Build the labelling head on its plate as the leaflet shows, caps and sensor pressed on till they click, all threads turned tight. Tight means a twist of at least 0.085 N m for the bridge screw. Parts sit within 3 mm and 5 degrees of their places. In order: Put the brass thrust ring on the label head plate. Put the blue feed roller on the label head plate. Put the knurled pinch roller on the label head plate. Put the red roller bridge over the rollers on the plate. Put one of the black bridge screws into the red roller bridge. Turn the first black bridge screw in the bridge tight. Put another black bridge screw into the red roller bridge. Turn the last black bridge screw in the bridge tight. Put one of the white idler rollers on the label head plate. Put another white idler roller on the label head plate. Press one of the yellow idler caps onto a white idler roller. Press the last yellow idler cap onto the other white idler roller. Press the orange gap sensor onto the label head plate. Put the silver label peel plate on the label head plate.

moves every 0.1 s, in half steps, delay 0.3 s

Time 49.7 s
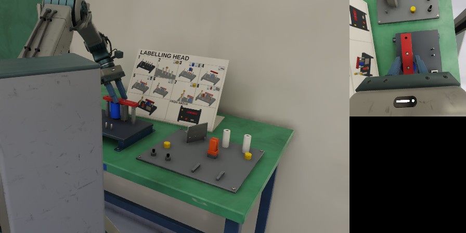C521 R454597536543587475451499413040e429513468

R542464442507482514500
R551486426508478516500
R554502419507476520500
R555508417506474522500
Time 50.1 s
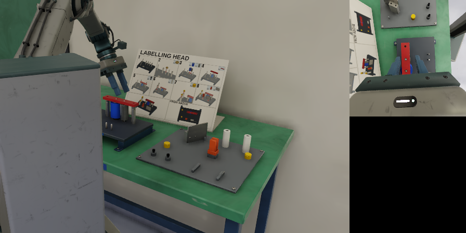C521 R459588529540590481458499409040e434501458

R554514419506474522500
R552518418506474522500
R552522418505474524500
R552526418503472525500
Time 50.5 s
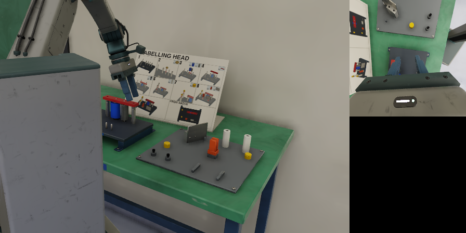C521 R470589511528596492475499403040e442488441

R551532420501474522500
R550538423500476522500
R541544433499478519500
R533546447500482515500
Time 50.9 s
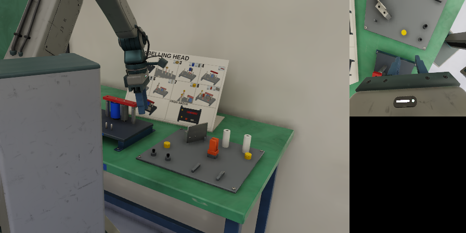C521 R480594496514599498492499400040e448484430

R518540468500488511500
R508528486500494506500
R502514496
hold
